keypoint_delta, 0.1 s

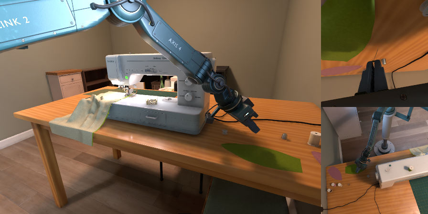R 302 259 511, 69 72 9, -13 0 99, 3. Camera 324, -1 32 95, 100 3 0

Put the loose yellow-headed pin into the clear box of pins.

R468481497498500531494500521
